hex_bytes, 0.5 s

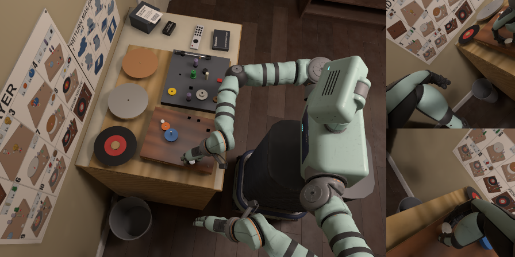R 40 1018 287, 0 100 0, -99 0 -11, 18, tips 13 24 105, 20 55 105, 6 54 105. L 100 904 47, 0 100 0, 99 0 -16, 81, tips 13 10 103, 18 -89 104, 3 -90 105. Base. Camera 1095, 4 92 39, 100 -4 0

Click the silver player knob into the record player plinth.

800800800800800800C047FD79281680483880B80183F810800800800800800800000800800800800800800800800800800800800
